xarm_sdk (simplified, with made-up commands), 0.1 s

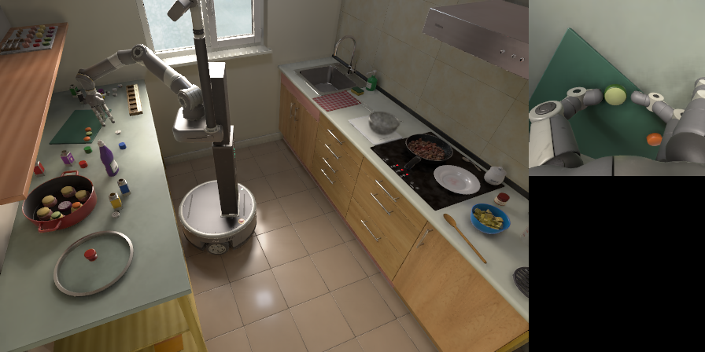R 717 -204 12, 0 0 -100, -64 77 0, 44, tips 0 -35 158, 30 124 157, 0 33 160, -30 125 157. Base. Camera -294 1589 1122, -3 -73 -68, -100 4 0
arm.set_servo_cartesian([716.6, -204.3, 12.0, 179.9, 0.1, -140.2])
arm.set_gripper_position(247)
arm.move_thumb(0.0, -34.6, 157.6)
arm.move_index(30.3, 124.4, 157.0)
arm.move_middle(0.0, 32.8, 159.9)
arm.move_ring(-30.3, 124.6, 157.2)
base.move(0.0, 0.0, 0.0)

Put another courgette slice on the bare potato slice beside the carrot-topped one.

arm.set_servo_cartesian([716.8, -204.3, 11.2, 180.0, 0.1, -140.2])
arm.set_gripper_position(205)
arm.move_thumb(0.0, -27.6, 157.6)
arm.move_index(30.3, 124.7, 156.8)
arm.move_middle(0.0, 27.8, 159.9)
arm.move_ring(-30.3, 124.6, 157.3)
